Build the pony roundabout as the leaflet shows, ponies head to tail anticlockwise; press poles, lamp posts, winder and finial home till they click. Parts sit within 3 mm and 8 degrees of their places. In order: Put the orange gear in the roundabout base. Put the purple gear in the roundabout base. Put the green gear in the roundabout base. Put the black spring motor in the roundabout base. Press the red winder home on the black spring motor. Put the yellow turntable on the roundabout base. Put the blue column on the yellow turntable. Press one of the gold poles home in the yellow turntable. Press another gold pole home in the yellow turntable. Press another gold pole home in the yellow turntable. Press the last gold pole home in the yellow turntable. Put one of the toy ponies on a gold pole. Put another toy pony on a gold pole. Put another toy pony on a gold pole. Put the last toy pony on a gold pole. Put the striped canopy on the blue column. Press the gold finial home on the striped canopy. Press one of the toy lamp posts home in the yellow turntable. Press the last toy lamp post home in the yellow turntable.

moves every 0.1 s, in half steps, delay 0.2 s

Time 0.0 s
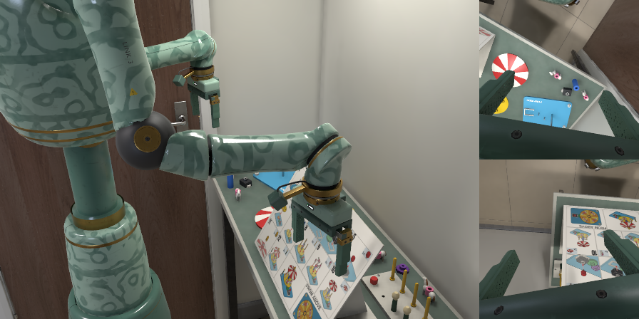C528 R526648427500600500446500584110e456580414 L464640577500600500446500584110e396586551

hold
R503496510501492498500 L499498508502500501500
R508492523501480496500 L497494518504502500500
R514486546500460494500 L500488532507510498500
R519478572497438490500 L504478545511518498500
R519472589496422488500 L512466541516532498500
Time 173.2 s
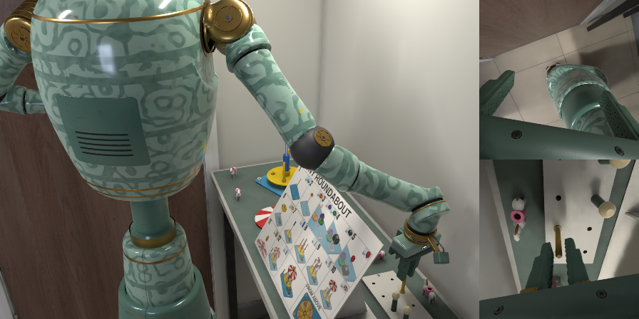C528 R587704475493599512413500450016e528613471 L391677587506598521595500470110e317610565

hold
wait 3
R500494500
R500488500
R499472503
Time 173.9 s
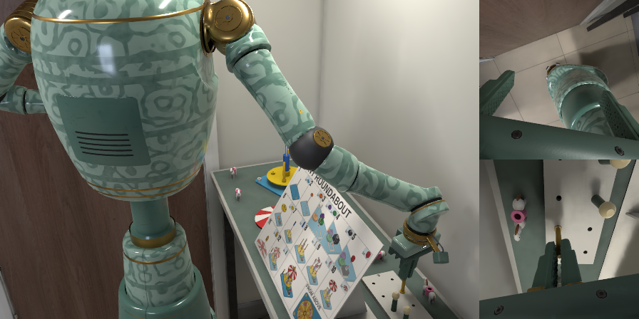C528 R587704475494599511413500450006e527613471 L391677587506598521595500470110e317610565

R497456514
R490452543500498500500
R481458575500496500500e481498484
R475462597499496503500e487504495
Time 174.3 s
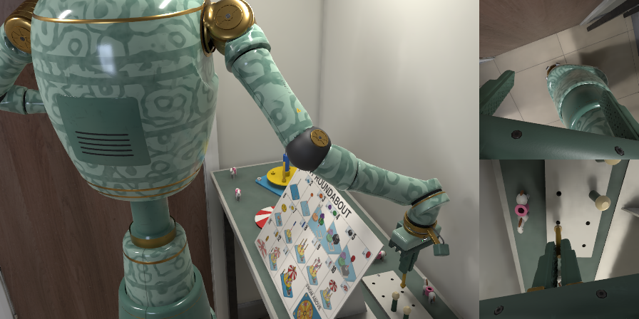C528 R586698476494599511413500450006e525611466 L391677587506598521595500470110e317610565

R472464611501496502500e496504502
R467468613500496500500e502504506
R463470615500494500500e507506512
R460470614e515508520
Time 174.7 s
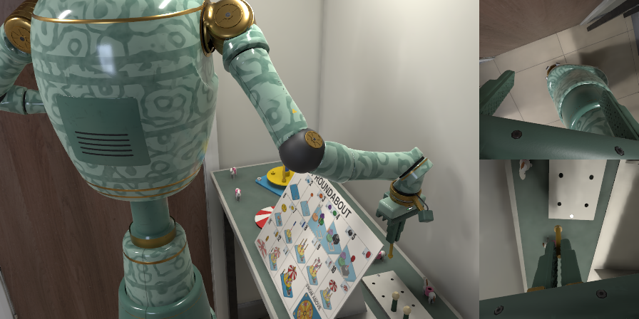C528 R582689496494599510415500448006e522611464 L391677587506598521595500470110e317610565

R458470613501496502500e519508525
R455472611503496501500e523510529
R452474610503496501500e525512535
R448474610503496501500e528512542
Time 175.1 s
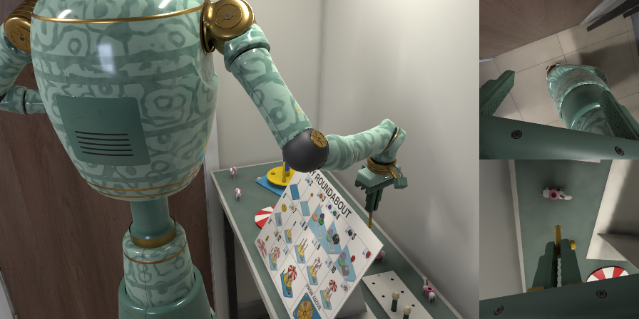C528 R573683520494599510416500445006e524613468 L391677587506598521595500470110e317610565

R445474609501496502500e529512549
R442476606501496502500e527514556
R439478605503494503500e524516559
R436480602e522518564
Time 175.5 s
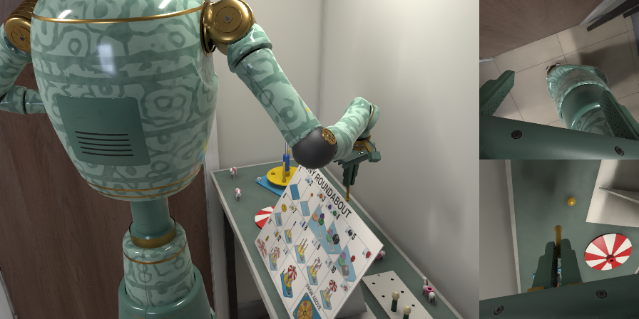C528 R562677544493599510418500443006e530615476 L391677587506598521595500470110e317610565

R435480600503496501500e517518573
R430482598503496501500e509520579
R427486597503496501500e499522582
R424490594501496502500e488526587
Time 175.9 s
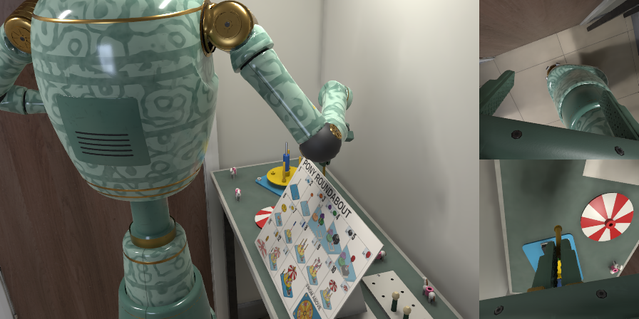C528 R548673567492599511420500440006e535619491 L391677587506598521595500470110e317610565

R421494593501494502500e478526589
R421502591502494499500e468526591
R423510590502494499500e459524588
R431522589500494500500e452518589
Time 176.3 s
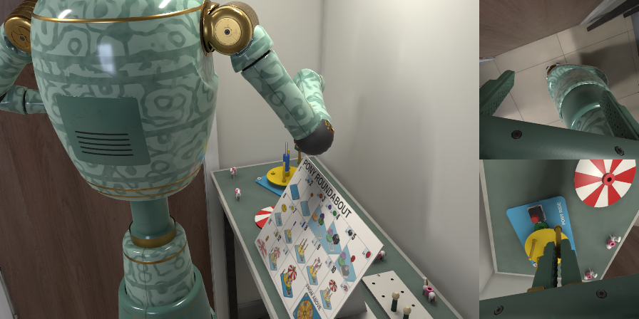C528 R531670588491599511422500437006e533624510 L391677587506598521595500470110e317610565

R441536589500492500500e450510588
R461556583500490500500
R482570572501490497500
R496572549501494497500
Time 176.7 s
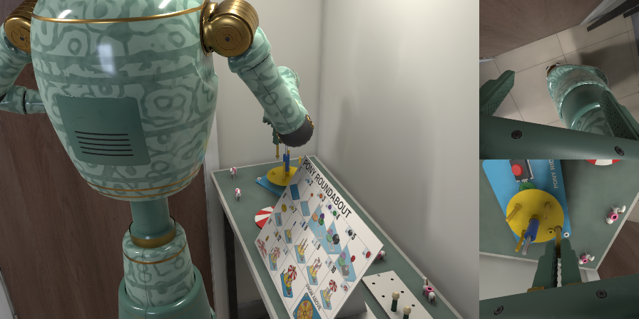C528 R516675608491599510426500433006e523628531 L391677587506598521595500470110e317610565

R504564524
R504544509502498499500
R504524500
hold
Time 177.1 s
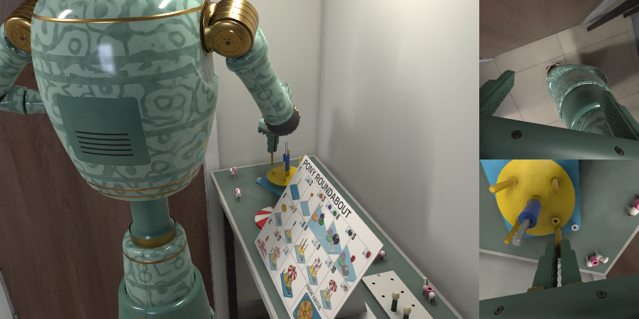C528 R514690620491599509429500429006e517626543 L391677588506598521595500470110e317610565

hold
hold
R499500498
hold
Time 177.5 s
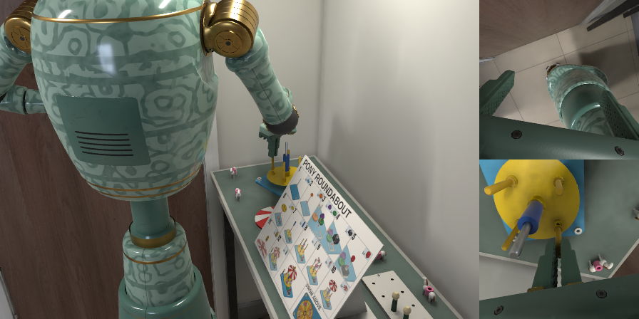C528 R514693621492599510430501429006e517626544 L391677587506598521595500470110e317610565

R499500498
hold
R499500498
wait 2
R502502499501502502500
R502504499
R502506499
R500508500
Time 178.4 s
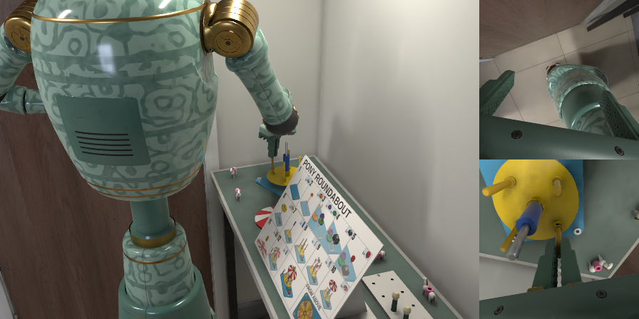C528 R514693620491599510429501429006e517626543 L391677587506598521595500470110e317610565

R500508500
R500506500
hold
hold
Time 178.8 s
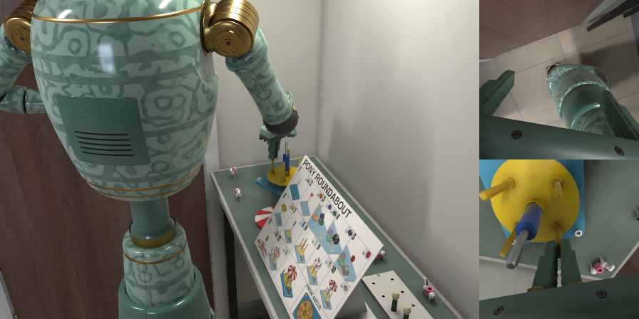C528 R514695620491599510429501430006e517626544 L391677587506598521595500470110e317610565

hold
R499502498
R499506498
R500510500
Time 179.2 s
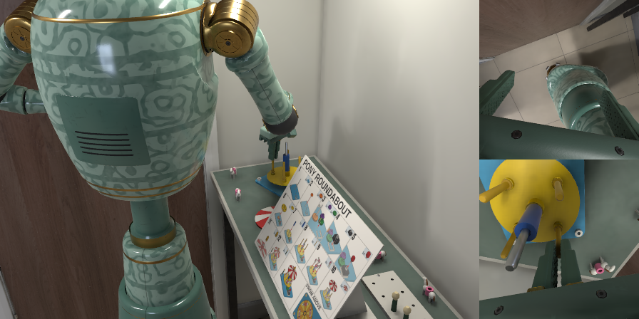C528 R514696620491599510429501430006e516626544 L391677587506598521595500470110e317610565

R498510501499500498500
R498510501498500496500
R497514499498500496500
R497518499498500496500
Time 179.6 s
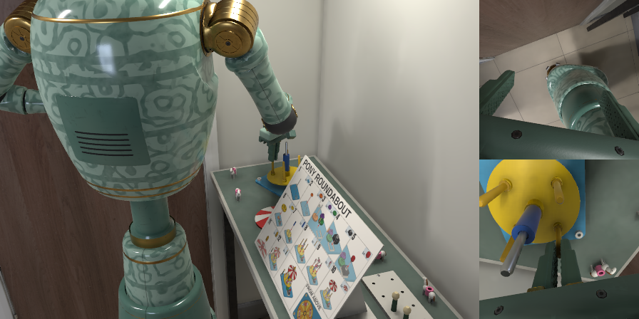C528 R514697620492599510429501430006e516626544 L390677587506598521595500470110e317610565

R497522499
R497522499499500498500
hold
R500522496
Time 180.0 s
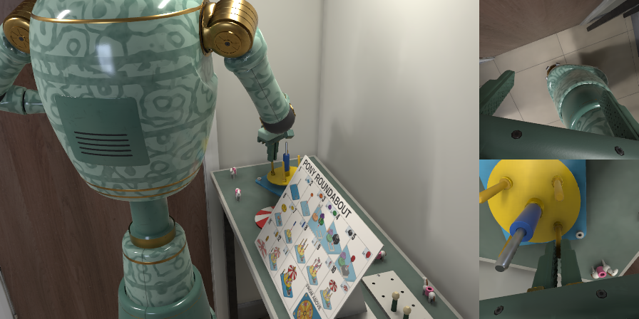C528 R514697621495599510429503430006e515626546 L390677587506598521595500469110e317610565

hold
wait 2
R502526495
hold
R502526495498500501500
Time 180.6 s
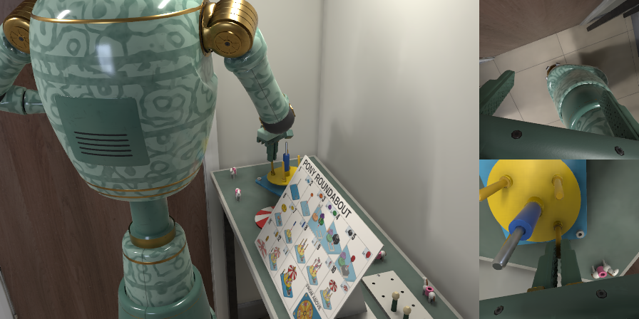C528 R513697621495599510429504430006e515626546 L390677587506598521595500470110e317610565

hold
hold
R503516490499500503500
R503508486500500504500
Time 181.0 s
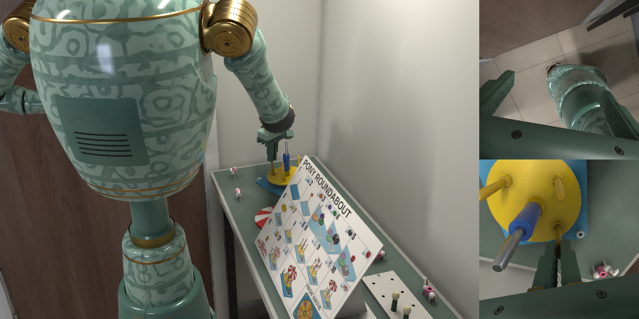C528 R513698621495599510429503430006e515626546 L390677587507598521595500470110e317610565

R505502485498500505500
R504496483497500503510
R502496488497500503508
R501496497
